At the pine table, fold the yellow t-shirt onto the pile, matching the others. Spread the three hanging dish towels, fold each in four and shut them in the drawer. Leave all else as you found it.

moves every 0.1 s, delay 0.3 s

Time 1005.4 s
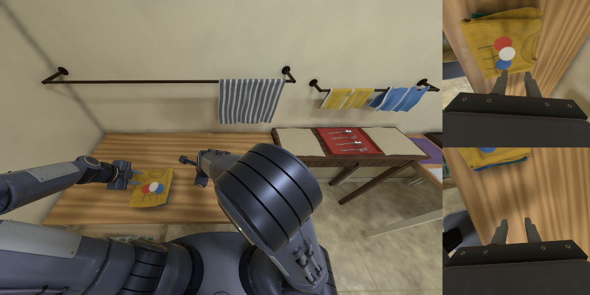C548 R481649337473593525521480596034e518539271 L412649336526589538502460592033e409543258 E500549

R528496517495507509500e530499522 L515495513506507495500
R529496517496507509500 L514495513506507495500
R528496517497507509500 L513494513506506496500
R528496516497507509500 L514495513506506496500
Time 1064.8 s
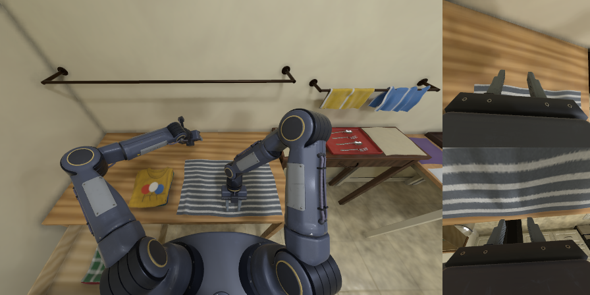C548 R518682311500593462600500501044e554560318 L469654402524577559595470501045e400592314 E500549

L552460499516513487500e515484503
L558463495512516484500e515491506
L560468493508518483500e516498510
L561476490504520483500e518505514
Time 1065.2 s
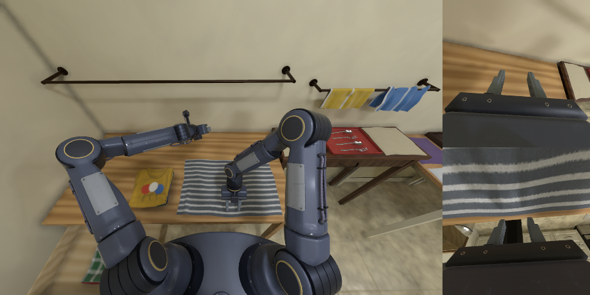C548 R518682311500593462600500500044e554560318 L483637407536555576591462484045e406581314 E500549

L561484486499521485500
L559494480494522489500
L554503476491523493500e522514518
L546513472488522498500e521518518
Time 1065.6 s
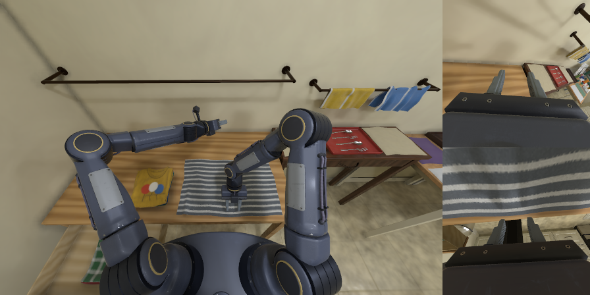C548 R518682311500593462600500500044e554560318 L508624405564534569573447458045e413579318 E500549

L538525470485519504500e523515516
L530533470484517509500e525512514
L521540472483514514500e526512513
L510545477483510519500e526512512
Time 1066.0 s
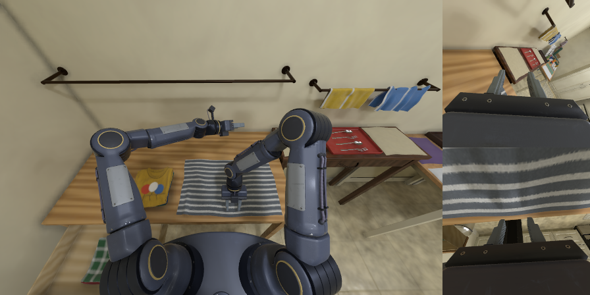C548 R518682311500593462600500501044e554560318 L530625396586532540551434445045e421584325 E500549

L502547482483505523500e526511510
L494548486485501525500e526510509
L487545491487497526500e525511508
L482541497490494527500e524510506
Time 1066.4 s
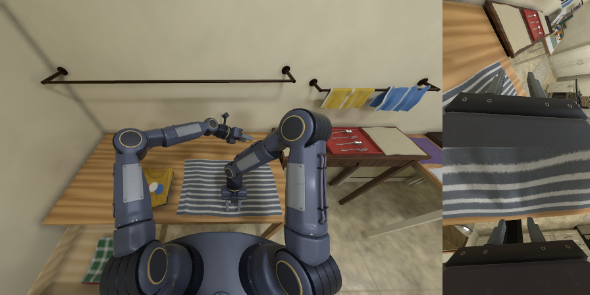C548 R518682311500593462600500501044e554560318 L539641385583554513553430451045e432589330 E500549

L478537501492491527500e524510506
L476531504494489526500e523508504
L475525506497488524500e521509504
L476519507499488522500e520508503
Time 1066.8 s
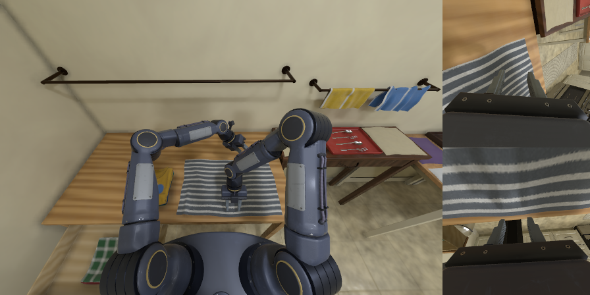C548 R518682311500593462600500500044e554560318 L535660382558581501577446465045e441593333 E500549

L477514508500488519500e517506502
L479509507502489517500e515503501
L482507507503490514500e513506502
L485505505503492512500e511505501
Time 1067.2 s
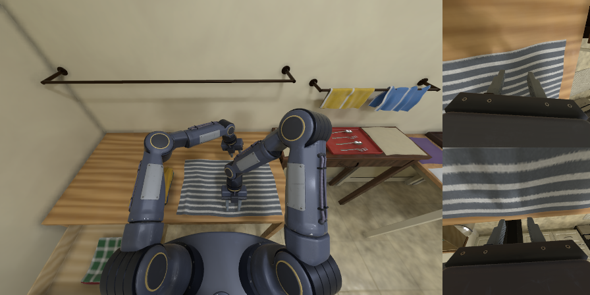C548 R518682311500593462600500500044e554560318 L525672384527596503595474482045e450596335 E500549

L488502505502493509500e509503500
L493501502501496506500e507503500
L497500500501498503500
L499499499
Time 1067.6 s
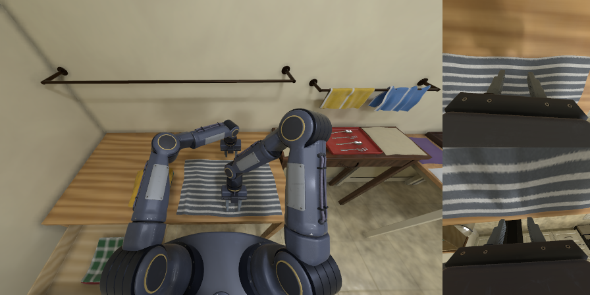C548 R518682311500593462600500500044e554560318 L517675387506600507600495496045e454598335 E500549

hold
hold
hold
hold
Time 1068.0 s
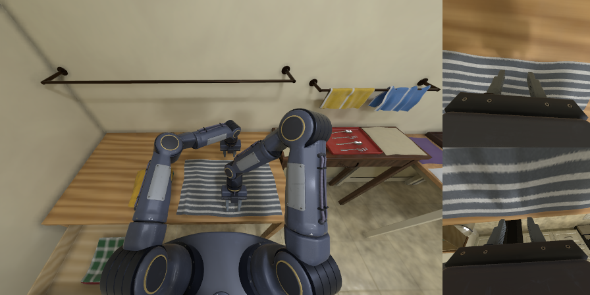C548 R518682311500593462600500500044e554560318 L515675388500600509600500500045e456598335 E500549

hold
L499500499
L498500499
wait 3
R500504498 L501508499
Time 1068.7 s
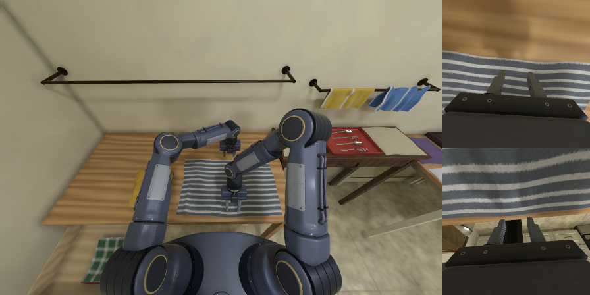C548 R518682311500593462600500500044e554560318 L515676388500600509600500500045e456598335 E500549

R500508498 L501516499
R500511498 L501522499
R500510499 L501521499
R500510498 L502521498
R500510498 L501520499
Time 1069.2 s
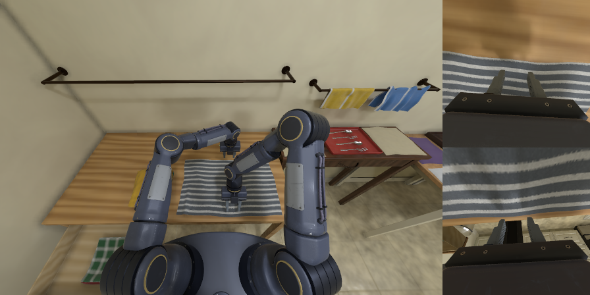C548 R518683311500593462600500501044e553561319 L515678388500600509600500500045e456600336 E500549

R500510499 L501516499
R500509499 L500511499
R500509500 L500509499
R500509499 L500508499
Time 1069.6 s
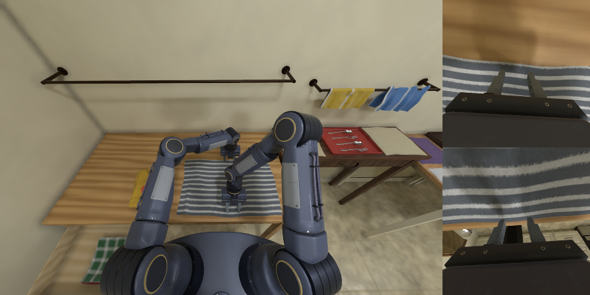C548 R518688311500593462600500501044e552564321 L516688388500600509600500500045e458605336 E500549

L500505499
R500502499
R500502499500500500493 L500502499500500500492
hold
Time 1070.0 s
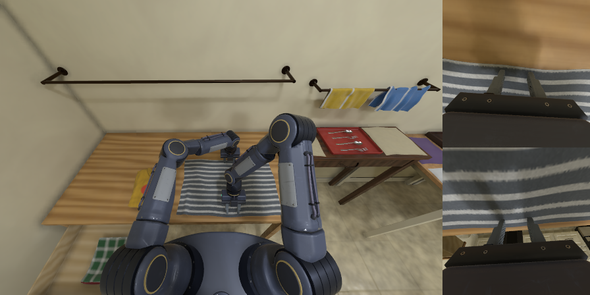C548 R518692311500592462600500500044e550567323 L516692388500600509600500500045e459607336 E500549

L500501499500500500492
R500502499501500500504
hold
hold
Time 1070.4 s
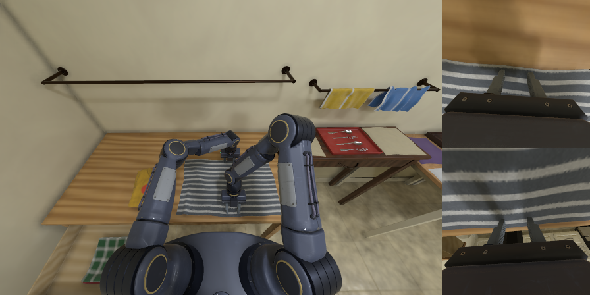C548 R518692311500593462600500500044e550567323 L516692389500600509600500500043e459607337 E500549

R500502499500500500493 L499502498500500500493
hold
hold
hold
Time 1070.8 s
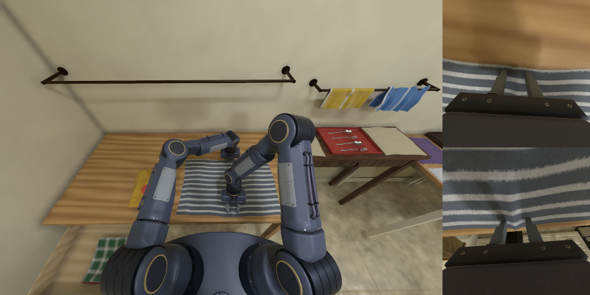C548 R518692311500593463600500500038e550567323 L516692389500600509600500500037e459607337 E500549

hold
hold
hold
hold
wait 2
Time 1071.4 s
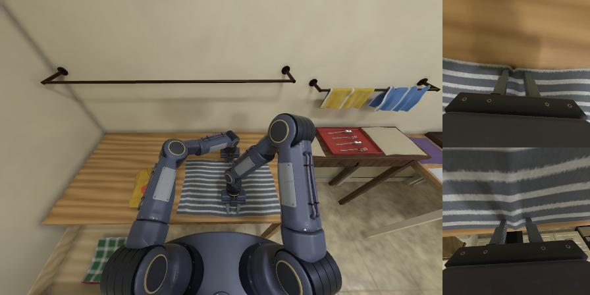C548 R518692311500593462600500500034e550567323 L516692389500600509600500500030e458607337 E500549

R500502499500500500493 L499502499500500500493
hold
hold
L500501498
R500502499500500500493 L500502498500500501493
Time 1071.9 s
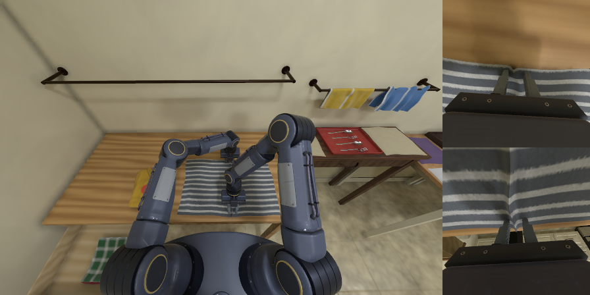C548 R518692311500593462600500500024e550567323 L516692389500600509600499500030e458607337 E500549

hold
hold
hold
R500502499500500500494 L500502499499500500495
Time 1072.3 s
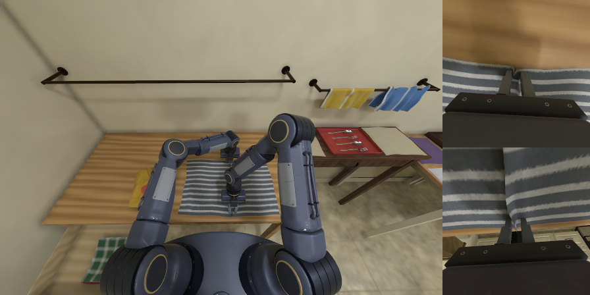C548 R518692311500593462600500500017e550567323 L516692389500600509600500500017e459607337 E500549

hold
L500501498500500500500
hold
R500502499501500501494 L499502499500500500494
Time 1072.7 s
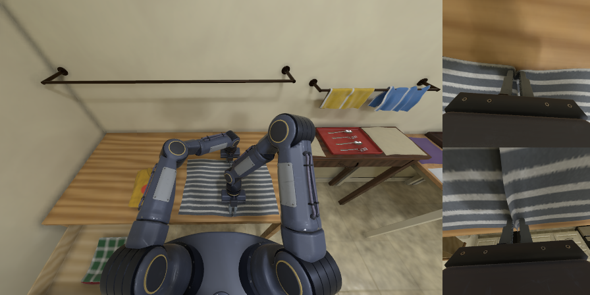C548 R518692311500593462600500500012e550567323 L516692389500600509600500500012e459607337 E500549

R500502499501500501494 L499502499500500500494e498505500
Le497506500
hold
hold
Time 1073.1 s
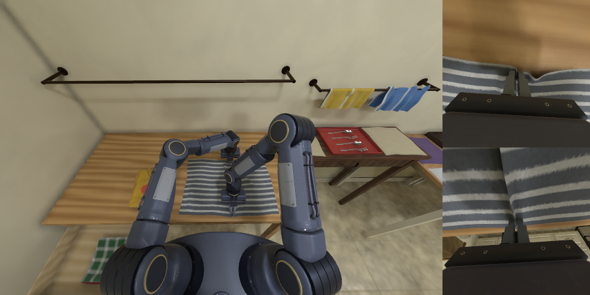C548 R518692311500593462600500500006e550567323 L516692389500600509600500500006e459607337 E500549

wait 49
R501496498500500499500 L500496499500500500500
R501490498500500498500 L500489499500500499500
R501481498500500498495 L500480499500500498495
R501474498500499498500 L500474498500500498500
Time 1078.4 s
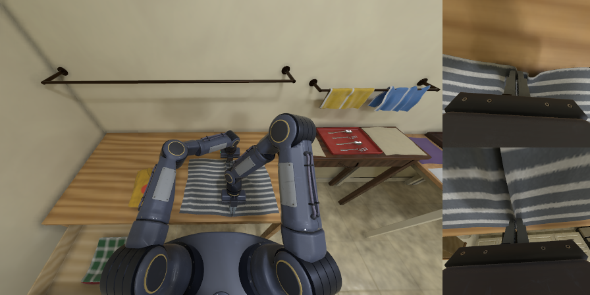C548 R517692311499593463600501500004e550567323 L516692389500600509600500501004e458608337 E500549

R502470499500500497500 L502470499500500498500
R502470499500500497500 L503470499500500497500
R503469499500500497500 L504469499500500497500
R504469499499500497500 L504468499500500497500
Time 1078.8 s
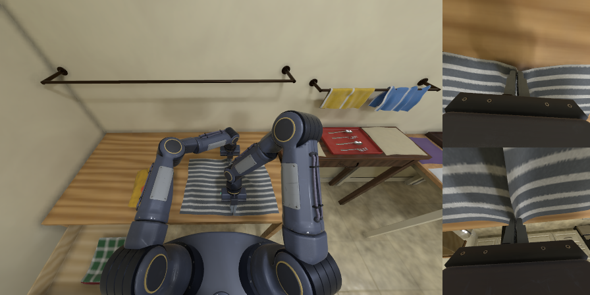C548 R518685311502593463600498500003e551561319 L516686388502600509600498501003e456604336 E500549

R504469499499500496500 L505468499501500497500e495490498
R505470499500500496500 L505469499501500496500e494490498
R506470499500500495500 L506470499501500495500
R508470498500500494500 L509470500501500494500
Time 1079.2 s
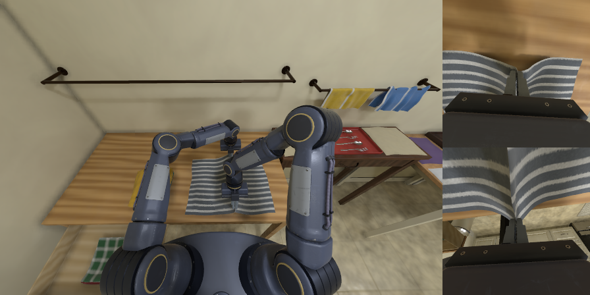C548 R519672311506593463600494500002e554553311 L518673388506599509600494501002e454597335 E500549

R510470499500500494500 L511470500501500494500
R511471499500500494500 L511470500501500494500
R511470499499500494500 L512470499502500494500
R511470498499500494500 L512470499502500494500
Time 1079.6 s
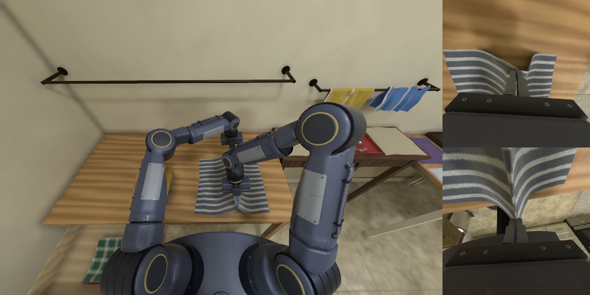C548 R522660311512592463599487500002e556546303 L520661388513599510599487501002e452592334 E500549

R511471498500500494500 L512470499501500495500e501494497
R511471499500500494500 L511470499501500495500e502495498
R511471499500500494500 L512471499501499494500
R512471499500500494500 L512471500501499494500
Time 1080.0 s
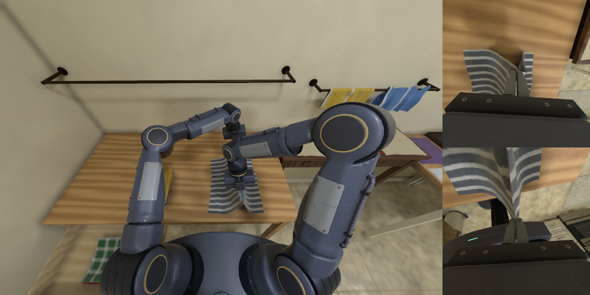C548 R526648311519591462598480500002e559541296 L525649388521597512598479500002e452587333 E500549

R512471498500500494500 L513471499501500494500
R512472498499500494500 L512471499502500494500
R511475499499500495500 L511474499502500495500
R509478499500500495500 L510477500501500496500
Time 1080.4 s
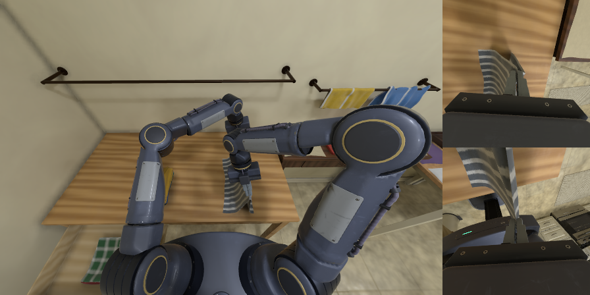C548 R531635311526589463596472500002e562538288 L530636389528595513596472501002e453584332 E500549

R508483498500500496500 L508483499501500496500
R505488498500500497500 L505488499
R503493499 L502493499
hold
